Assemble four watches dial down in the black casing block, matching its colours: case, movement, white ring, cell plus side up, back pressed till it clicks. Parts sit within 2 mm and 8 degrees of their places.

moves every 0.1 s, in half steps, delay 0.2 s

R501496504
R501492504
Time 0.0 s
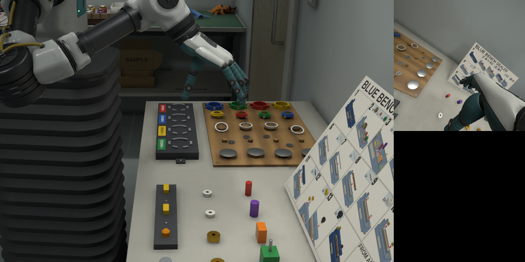C523 R510586495500600500600500495096t515488623i521606624m504606625r487607622l472604602e415570475

R500478502e500484502
R500462502e501474506
R502446502e503464508
R501444504e505464507
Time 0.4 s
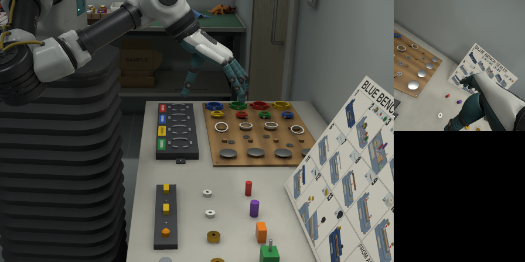C523 R510583495500600500600500495096t515488623i521606624m504606625r487607622l472604602e415570475

R501444504e505464505
R501456504e503468506
R503462504e501468504
R503462504e498464502
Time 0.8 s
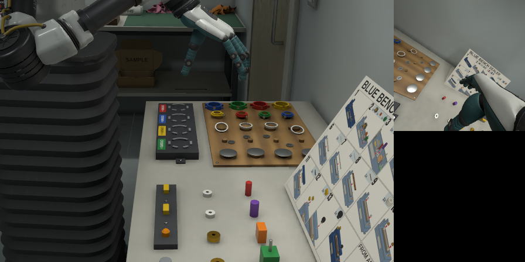C523 R510572495500600500600500495096t515488623i521606624m504606625r487607622l472604602e417562477

R501464504e496462503
R501472504e492464501
hold
hold
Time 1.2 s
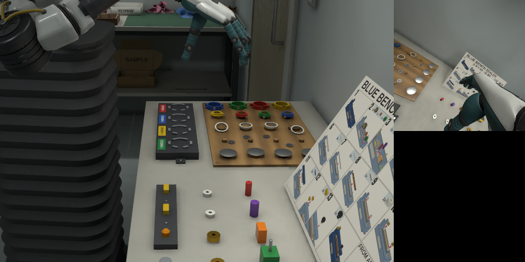C523 R510564495500600500600500495096t515488623i521606624m504606625r487607622l472604602e417556479

hold
hold
hold
B500500501
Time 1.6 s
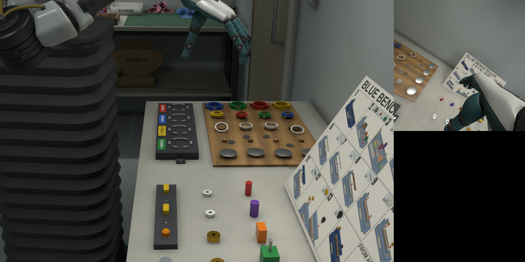C523 R510564495500600500600500495096t515488623i521606624m504606625r487607622l472604602e417554479

B499501507
B498503518
B496505532
B495507544
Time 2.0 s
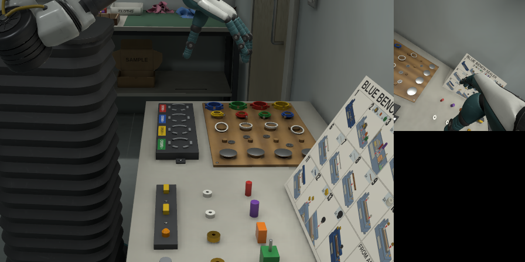C523 R511564496500600500600500496096t515488623i521606624m504606625r487607622l472604602e418554479

B494509555
B493510563
B491511571
B490512574
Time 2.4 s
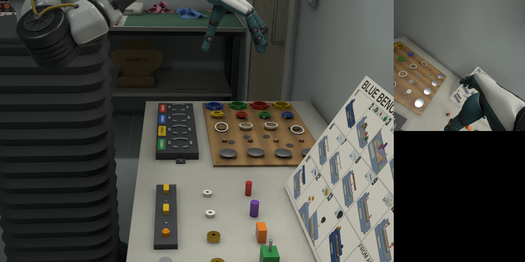C523 R522564516500600500599500510096t515488623i521606624m504606625r487607622l472604602e430554485

B490512577
B491512576
B492511573
B492510565
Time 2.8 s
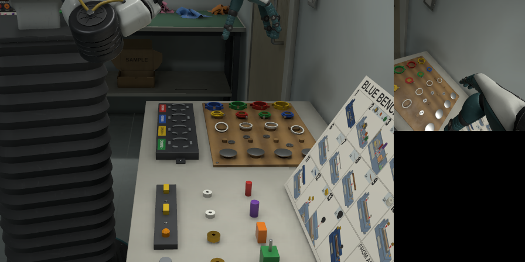C523 R533564550500600500595500532096t515488623i521606624m504606625r487607622l472604602e450554499

B493509558
B494508548
B496506537
B497504524
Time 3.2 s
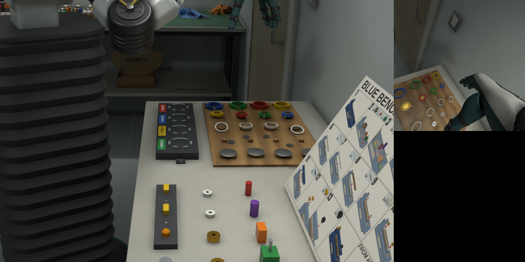C523 R536564580500600500587500550096t515488623i521606624m504606625r487607622l472604602e465554514

B499501510
hold
hold
hold
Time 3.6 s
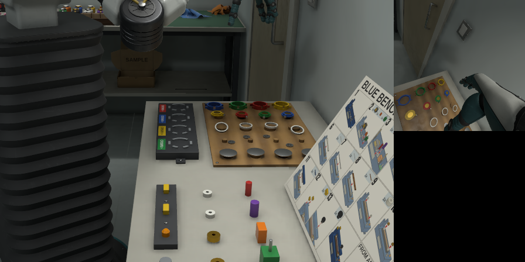C523 R536564589500600500584500555096t515488623i521606624m504606625r487607622l472604602e470554521

hold
hold
R498496504 E493501
E471503
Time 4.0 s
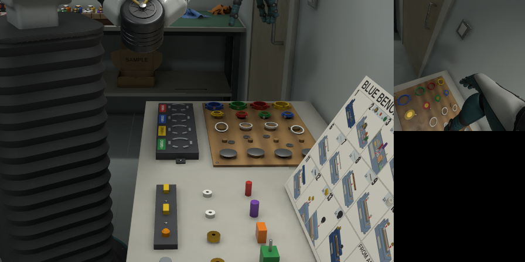C523 R536564589500600500584500555096t515488623i521606624m504606625r487607622l472604602e470554521

E439506
E406509
E384511
E377512
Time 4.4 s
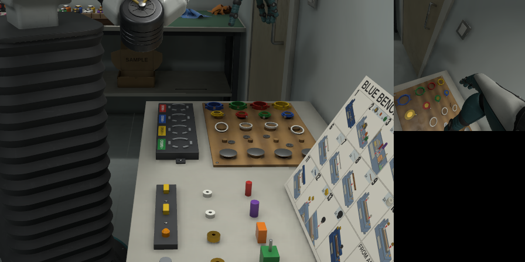C523 R536564588500600500584500555096t515488623i521606624m504606625r487607622l472604602e470554521

E390511
E420508
hold
hold
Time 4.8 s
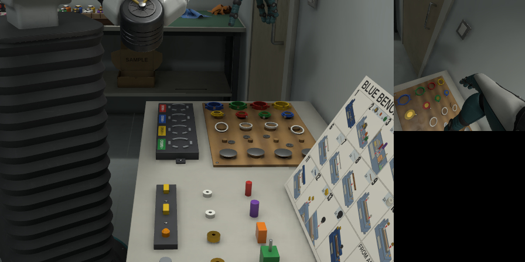C523 R536564588500600500584500555096t515488623i521606624m504606625r487607622l472604602e470554521

hold
hold
hold
hold
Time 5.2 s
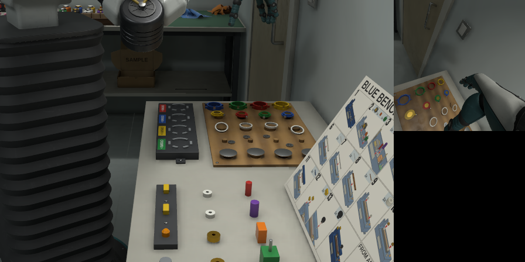C523 R536564588500600500584500555096t515488623i521606624m504606625r487607622l472604602e470554521

hold
Rm500499500
Ri498500500m500488501r500494501l500499500
Ri496500500m500457488r500467498l502482507
Ri495500500m502442464r502438474l505451500
Rm502455454r502444453l507437475
Ri498500500m502479465r503468451l505456455
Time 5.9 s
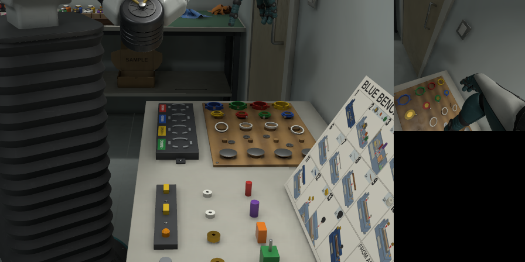C523 R536564588500600500584500555088t515488623i518605624m504577621r487585622l473594607e470554521

Rl503483458
Rm500498493r500499490l500499479
Rm500500495l501500496
R501498504r501500498l501500498
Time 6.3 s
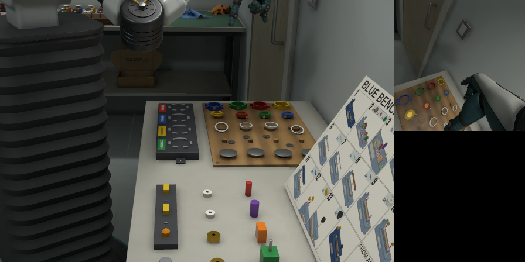C523 R536564588500600500584500555072t515488623i516605624m506543579r490539570l478538564e470554521

R505502503
R515508502502498499500r500500498
R528518503502494499500
R538528504501492498500r500501499
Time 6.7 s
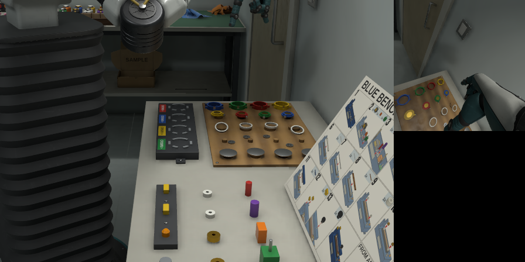C523 R537565588500600500584500555072t515488623i516605624m506544574r491539568l479538560e470554522

R546542508501490498500
R549556512501486498500r500501499
R548568518501484498500
R543578528501482498500
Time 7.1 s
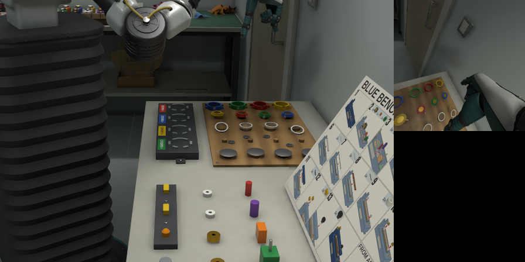C523 R546572589500600502580498560072t515488623i516605624m506544574r490540567l479539560e471562529

R535588538499478498500
R526594549498476499500
R514594558498474501500
R503590565498472501500
